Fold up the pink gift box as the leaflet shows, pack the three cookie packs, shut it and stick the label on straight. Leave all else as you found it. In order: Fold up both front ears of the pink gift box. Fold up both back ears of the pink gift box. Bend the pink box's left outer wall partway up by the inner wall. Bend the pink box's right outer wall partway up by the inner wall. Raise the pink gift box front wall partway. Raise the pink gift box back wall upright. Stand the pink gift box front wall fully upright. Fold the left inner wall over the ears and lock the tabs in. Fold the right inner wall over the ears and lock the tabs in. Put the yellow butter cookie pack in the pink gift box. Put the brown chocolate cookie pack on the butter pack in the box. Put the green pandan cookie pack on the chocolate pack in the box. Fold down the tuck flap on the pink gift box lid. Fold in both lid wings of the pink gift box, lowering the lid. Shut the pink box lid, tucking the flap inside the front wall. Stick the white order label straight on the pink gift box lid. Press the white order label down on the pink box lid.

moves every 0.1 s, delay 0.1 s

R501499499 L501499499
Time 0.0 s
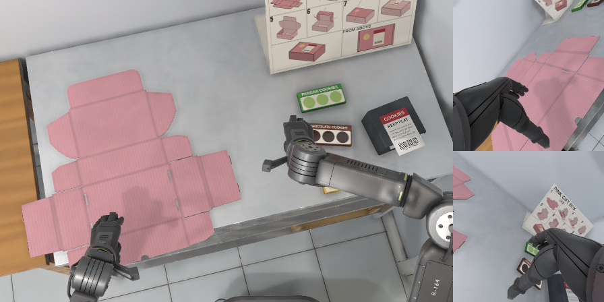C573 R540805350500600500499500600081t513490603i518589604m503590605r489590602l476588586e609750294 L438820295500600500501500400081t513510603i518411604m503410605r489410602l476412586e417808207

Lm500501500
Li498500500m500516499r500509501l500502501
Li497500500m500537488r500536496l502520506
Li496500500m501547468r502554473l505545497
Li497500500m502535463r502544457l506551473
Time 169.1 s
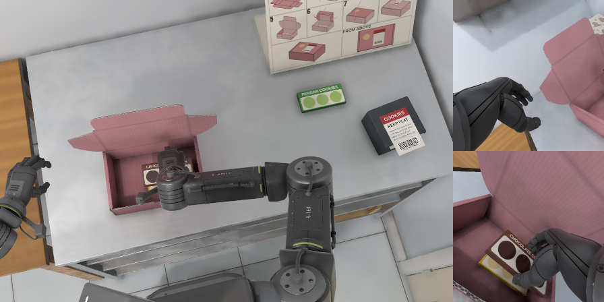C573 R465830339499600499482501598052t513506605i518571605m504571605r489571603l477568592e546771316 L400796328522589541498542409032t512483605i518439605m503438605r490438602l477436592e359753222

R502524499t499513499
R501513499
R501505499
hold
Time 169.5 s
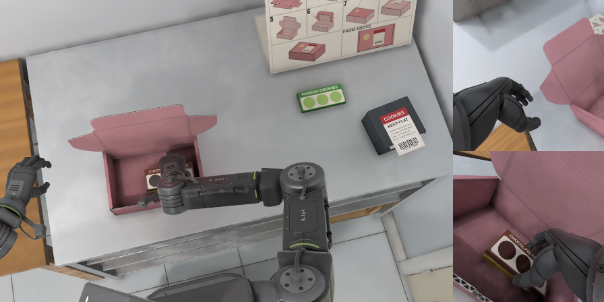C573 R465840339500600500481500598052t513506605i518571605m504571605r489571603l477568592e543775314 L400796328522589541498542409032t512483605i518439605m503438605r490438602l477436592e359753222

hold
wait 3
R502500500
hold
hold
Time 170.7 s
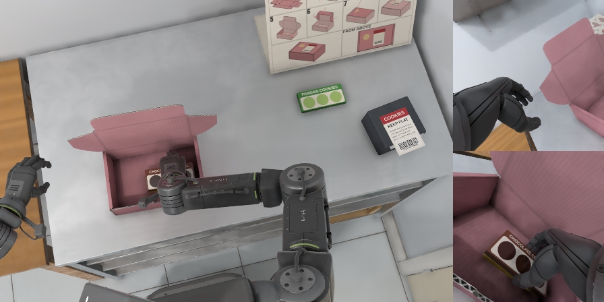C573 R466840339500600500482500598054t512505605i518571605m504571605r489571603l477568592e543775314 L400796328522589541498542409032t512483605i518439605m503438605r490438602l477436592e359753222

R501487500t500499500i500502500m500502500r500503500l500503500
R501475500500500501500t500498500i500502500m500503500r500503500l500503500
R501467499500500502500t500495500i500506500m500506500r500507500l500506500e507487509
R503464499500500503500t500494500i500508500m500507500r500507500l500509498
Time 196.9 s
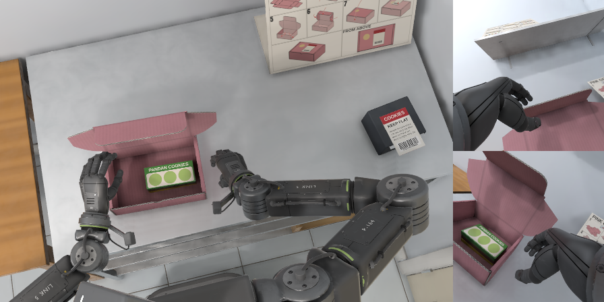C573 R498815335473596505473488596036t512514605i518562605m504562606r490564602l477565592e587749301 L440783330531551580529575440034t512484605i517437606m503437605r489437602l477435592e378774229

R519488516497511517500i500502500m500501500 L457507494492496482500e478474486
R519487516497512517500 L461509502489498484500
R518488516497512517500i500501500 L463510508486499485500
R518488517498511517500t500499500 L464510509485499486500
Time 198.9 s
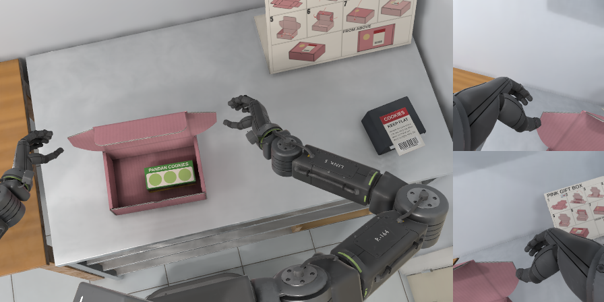C573 R505798367421557521527502596034t512516605i517563605m504563605r490564602l477565592e592747296 L402797348565557550561499421034t512484605i517437606m503437605r489437602l477435592e361749242

R487502502500498500500t500501500i500499500m500499500r500498500l500499500 L512502506500502501500t501499500i500501500m500501500r500501500l500501500
R475505504500496500500t500503500i500498500m500497500r500497500l500497500e484509516 L523505511500504501500t501495500i500504500m500503500r500503500l500503500e508508520
R467506502t500506500i500496500m500495500r500495500l500495500e480512518 L530506513t500493500i500506500m500505500r500505500l500505500e510511522
R468505499500498500500i500496500m500495500r500495500l500495500 L531506510i500506500m500505500r500505500l500505500e511513517
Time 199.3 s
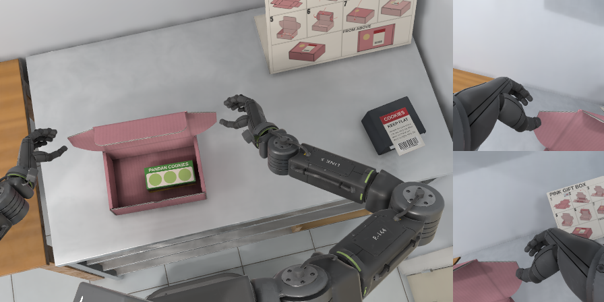C573 R501798367420557520525502597033t513517605i517562605m504562605r490562602l477564592e589749298 L405798350566557548559500419032t513483605i517439606m503438605r489438602l477436592e362751244

R470504495t500505500i500496500m500495500r500495500l500495500 L531504506t500496500i500505500m500505500r500505500l500505500e511514513
R473503493i500496500m500496500r500496500 L529503502t501492498i500505499m500502499e511514511
R481502494t500503499i500499500m500499500 L520502500t500499500i500501500m500502500
Rt501508498i500497499m500498499 L510501500
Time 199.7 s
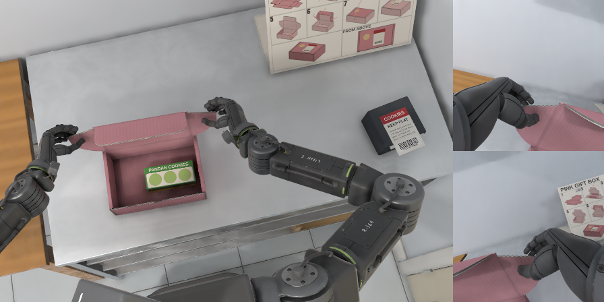C573 R490800367420557518524502597021t513523605i517557605m504556605r490556602l477558592e583753302 L416800353567558547558500419018t513476605i517446606m503444605r489444602l477442592e366755249

Rt500501500i501500500m500499500
Rt500504499i500498500m500498500 Lt500501500
Rt500507498i500496499m500497499l500499500
Rt500500501i500499500m500498500r500497500l500497500 Lt500496500i500504500m500503500r500503500l500503500
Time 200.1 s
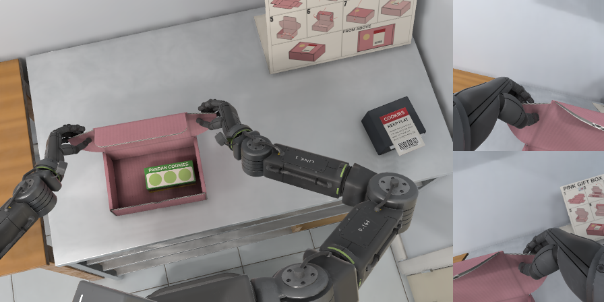C573 R488801366420557518524502597016t513527604i518556605m504554605r490555602l477557592e581754303 L418800353567558547558500419018t513476605i517445606m503445605r489445602l477443592e367756250

Rt500500501i500497500m500496500r500495500l500495500 Lt500495500i500506500m500506500r500505500l500505500
Rt500495501l500499500 Lt500495500i500507500r500505500l500505500
Rm500496500r500495500l500501500 Lt500495500i500507500m500506500r500505500
Rt500497500i500497500m500496500r500495500 Lt500500499i500507500m500506500r500505500l500499500
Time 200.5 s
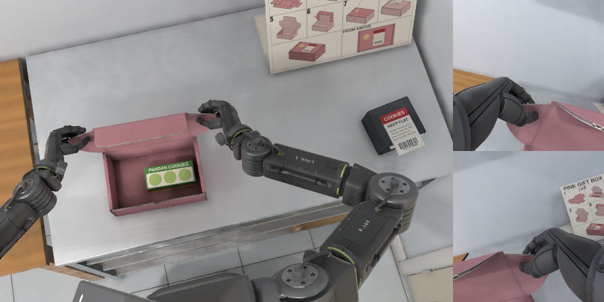C573 R488801366420557518524502597011t513528604i518553605m504551605r490552602l477554592e581754303 L418800353567558547558500419011t513473605i517449606m503449606r489448602l477446592e367756250

Rm500496500r500495500 Li500506499m500506499r500505500
Ri500497500m500496500r500495500 Lt500496499i500503499m500501499r500507500l500501500
Ri500497500m500496500r500495500 Lt501485496i500506497m500501498r501503499
Ri500497500m500496500 Lt503475491i499510495m501504498r501505498
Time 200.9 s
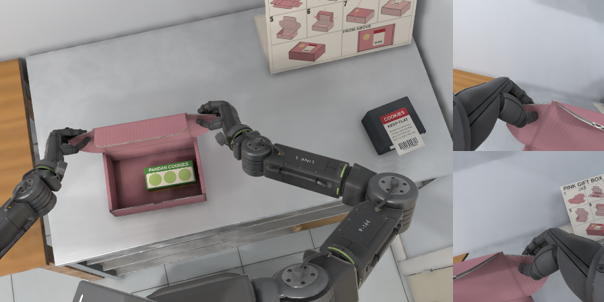C573 R488801366420557518524502597010t513525604i518549605m504546605r490546602l477556592e581754303 L418800353567558547558500419004t513473604i517458605m503456605r489454603l477446592e367756250

Ri500497500r500500499 Lt504469485i499514493m501506497r502507497l500502499
Ri500496500 Lt504472486r501507497l501503499
Li499515493m500506497
Ri500496500 Li499516492l500501500
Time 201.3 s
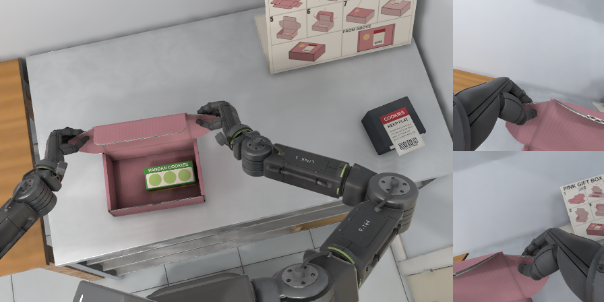C573 R488801366420557518524502597007t513525604i518545605m504542605r490545602l477556592e581754303 L418800353567558547558500418000t513468604i517458605m504456604r489454603l477449591e367756250

Rt501511497i499497498m500497498r500499500l500499500
Rt502522492i499492496m500494497r500498499l500498500 Li498515492
Rt503529487i499488493m500492495r500497499
Rt503525489m501491496r501495498l500498500
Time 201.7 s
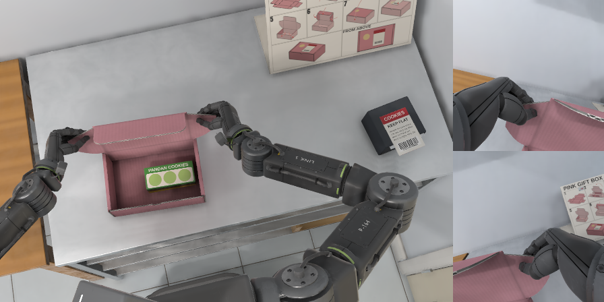C573 R488801366420557518523502597000t513529603i517541604m503542605r490545602l477555592e581754303 L418800353567558547558500418000t513468604i518459605m503456604r489455603l477449591e367756250

Rm502490495l500498500
hold
Rl501498500
Rt503524489l501498500
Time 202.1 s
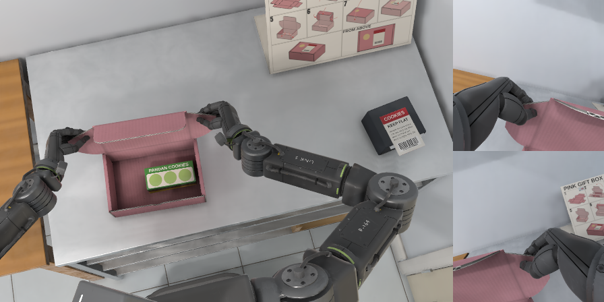C573 R488801366420557518523502597000t513530603i517541603m503541605r490544602l477553592e581754303 L418800353567558547558500418000t513468604i517458605m503456604r489455603l477449591e367756250

hold
R500500498500501500500 L500499498500499500500
R500500493500506501500m502490494l500498499 L503499494501494500500
R499501488500512501500 L505500489501488499500
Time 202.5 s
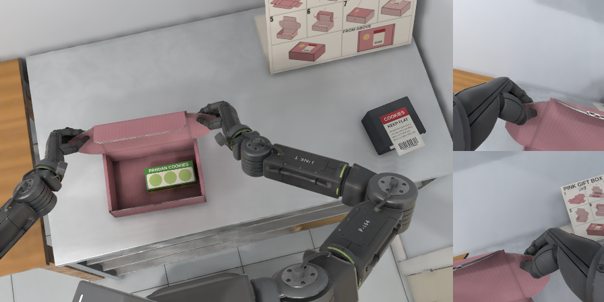C573 R488801366420557519524502597000t513530603i517541603m502541605r490544602l478551592e581755303 L418800353566558548558500419000t513468604i517458605m503456604r489455603l477449591e367757250

R498501484501517501500 L508500485501483499500
R496501483501519501500 L509500484501481498500
R493501483501520502500 L512500486502480498500
R490502485500520502500 L514501489502480498500
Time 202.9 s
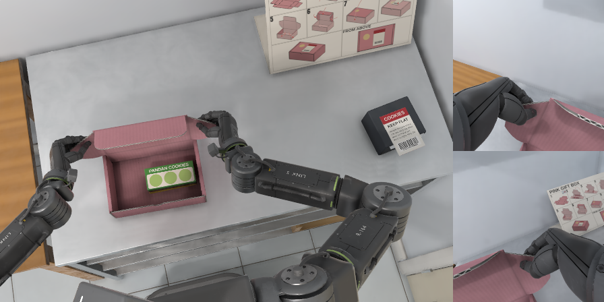C573 R488801362425556534542501591000t513531603i517541603m505541605r490544602l477549591e580760300 L420800349556557560573501432000t512467604i517458605m503456604r489455603l477449591e370763246

R488502486500520502500 L517501491502480498500e526527501
R486502486500520502500e467534489 L518501491501480499500t504476488i499518491m501507496r501504498l500501500
R485502487501519501500e464537484 L519501493502482499500
R485502488502518500500e461538480 L519502494502483500500t502476488i499520489m500506497r500500501e536530502
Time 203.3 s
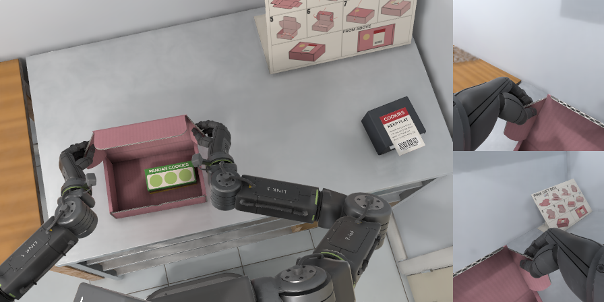C573 R485801358434555552562501578000t514531603i517542604m505541605r490541600l477549591e572769297 L423800346540555573587501451000t514466603i517456606m504457604r490458601l477450591e378771245

R484503490503516500500e457539473 L520502495502484501500i499519490r500499501e543532499
R484504490503515500500e453541459 L520503495502486501500t501477488i499518491r500501500l500501500e546531495
R488506487502510500500t501524488m499491496l500501500e462534455 L518505491502491501500t502475487i499518492m500505498r500503499e538525488
R493509483502504499500e476524459 L515508486502496502500e528518481
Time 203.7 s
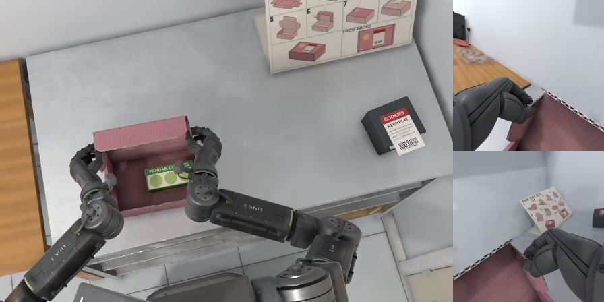C573 R482801355447553566577498564000t515532603i516544604m504543605r491540600l477549591e559782288 L427800345524553581595504470000t515465603i517452606m503455604r490458601l477451591e390781244

R496511481503500499500e489515465 L513510483502501502500e521514476
R498512480503498499500e495511467 L511511483502503502500e517511473
R499514481503496500500e500508468 L510513484502505501500e512507472
R499515483502494500500e504505469 L509514485502506501500
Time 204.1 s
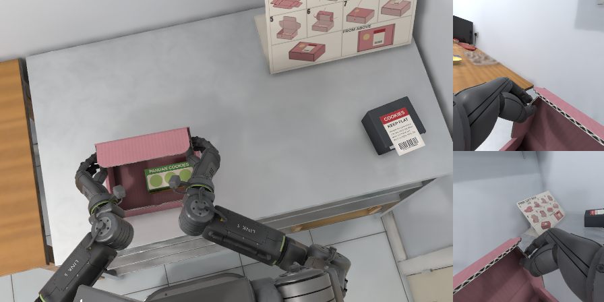C573 R482803349449551570579494562000t516535602i516547605m501544606r490540600l477550591e554789274 L429803338520551583596508472000t516463603i518450607m502453605r489459602l477451591e398787236

R500516484502492501500e507502471 L508516485502508500500
R500517484502491501500 L508517486502509499500
R501520485501489502500 L507520487502511498500
R501522487501487503500t500519490i500481492 L506521489503514497500
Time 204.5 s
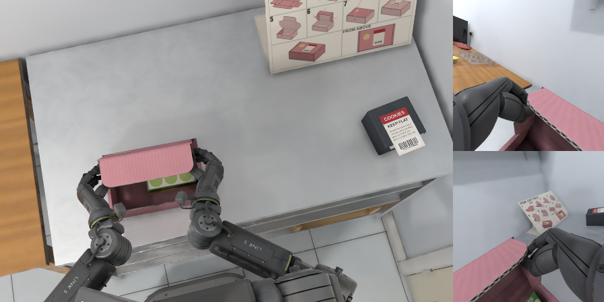C573 R484807342445548568574491567000t516535602i517548606m501544607r490540600l477550591e556790264 L430806332525548584593510466000t517462602i518449608m502453606r489459602l477451591e398786228

R501523488500485504500 L505523489503515497500
R502523489501484505500m504487493 L504523489502516496500
R502524490500483505500 L503524490501517496500e486490487
R503526492499483504500 L501526492500517496500e491493487
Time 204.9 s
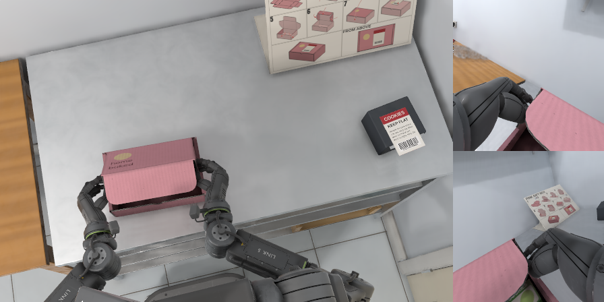C573 R485814338433544560564492577002t516533602i516549606m500546607r490540600l477550591e564787261 L430813327539543581588510453002t516464603i519448608m502452606r490460601l477451591e393783222

R504526494498483504500e519490501 L500526493499518495500e496495486
R504525495497483504500t498525489e515492497 L500526494499517495500e500497486
R503518497497487503500t497527488i501481492m504489494r500501501e510494496 L500520495498513497500e500498491
Lt499470485i497524490m501508496r500501500l500501500
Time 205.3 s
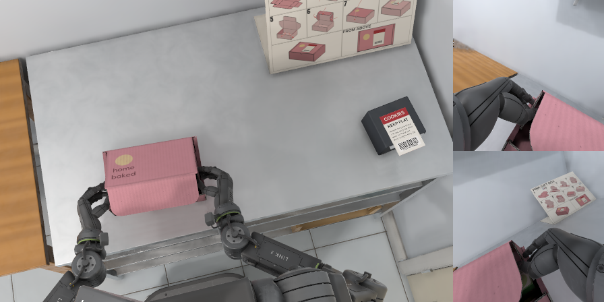C573 R486821335422541548550494586009t518526604i516549606m501545607r491540600l477550591e570784261 L430820325554540574579507439008t517470605i519447608m502452606r490461601l477451591e391782217

Rt496531486i502483493 L502507499498505499500
R500501500 Lm501506497
Ri502486494
Rt496531486i500482492m498486493 Lt495469484i494526490m501504499r500501500l501501500
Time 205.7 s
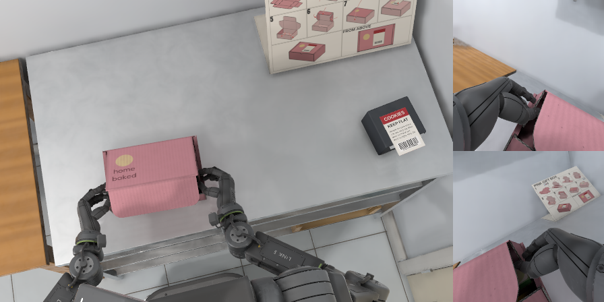C573 R487823335421542546549496587010t521525605i517548606m506546607r491541601l477550591e571784260 L430822324555540573578506438008t521471605i522446608m503454605r490461601l477452591e392782216

L502501500
hold
Rt499524491i503485494m503491496 Lt498476490i497519494m501504499r500501500
R500501500t499508498i501495499m501497499 Lt498492498i500506499m500501500r501500500
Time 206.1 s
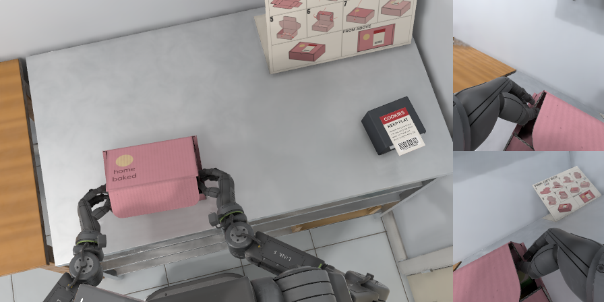C573 R486823335421541545548495588008t518525605i514547606m501544606r490540601l477550591e571784260 L430822324556541572578506437008t520470605i519447608m503453605r490462601l477453591e392782216

R500501500t500499500i500501500m500501500r500501500e500500497 L501500500500502499500t500501500i501498500m500499500r500499500l500499500e503501497
R500501500i499501500m499502500r500502500l500502500e499501494 L501500500500501499500t499501500i501497500r500498500l500498500e507503495
R501502500t499499499i499502499m500503500r500503500l500503500e497502492 L500500499t500501500i501497500m500498500r499497500l500497500e510504493
R502502500499499500500t499498499i499503499m500504500r500504501l500503500e497502493 L500499499501499500500t500502500i501497500m500497500r500496500l500496500e510503493
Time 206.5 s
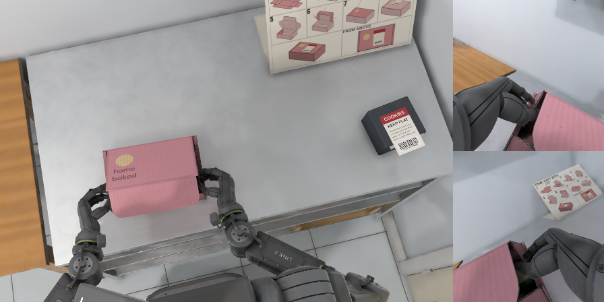C573 R486823335420541544547496588012t520523605i514549606m501545606r491541600l477551591e571784259 L430822324556540572577506437011t520473605i519445608m503452605r490461601l477452591e393782215

Rt499498500r500504501l500503500e496502491 L500498498r500497500e510503493
R504499495t497493500i500509500m499511500r500514502l500508501e498501486 L499496494t497507499i500493498m500493500r500490500l500493500e510501488
R506496491t495492500i502510500m500510500r499521502l500510501e499500480 L499494489t495510499i499492498m500489500r500483501l500491501e510500482
R507492486t495496500m500509499r499516501e500498475 L499491485t494508499i498496498l500491500e510498479
